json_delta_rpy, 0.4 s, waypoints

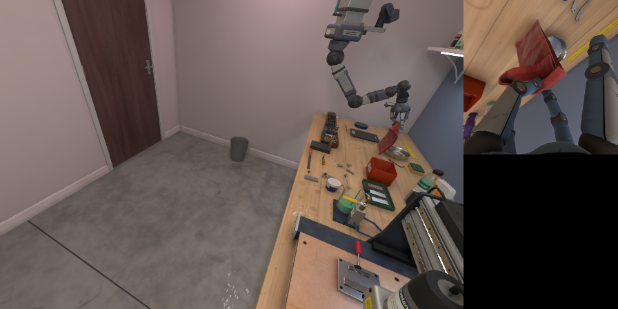R 491 -213 1049, 32 -13 -94, 86 -38 34, 1, tips 0 -7 148, 99 0 141, 0 10 150, -89 0 146. Base. Camera -706 -1451 1503, 5 83 -56, 100 1 10

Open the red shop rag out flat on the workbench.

{"arm": {"grip": 0.00, "thumb": {"thumb_x": 0.0, "thumb_y": 12.1, "thumb_z": -6.8}, "index": {"index_x": 0.7, "index_y": 0.0, "index_z": -0.4}, "middle": {"middle_x": 0.7, "middle_y": -22.1, "middle_z": -12.3}, "ring": {"ring_x": 0.1, "ring_y": 0.0, "ring_z": 0.1}}, "base": {"forward": 0.0, "left": 0.2, "turn_left": 0.0}}
